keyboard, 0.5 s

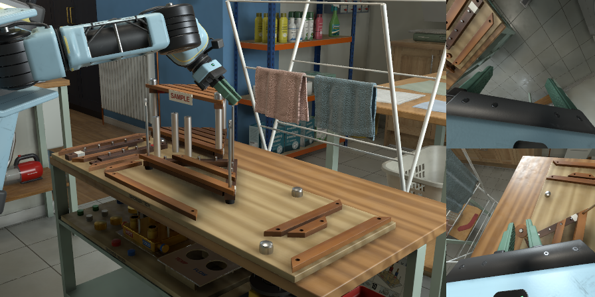R 30 289 1420, 70 68 -21, -30 1 -95, 23. L -623 237 1707, 0 100 1, -98 0 20, 110. Base. Camera 510, 0 29 96, 100 0 0

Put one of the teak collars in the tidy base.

R> d1 f101 x23
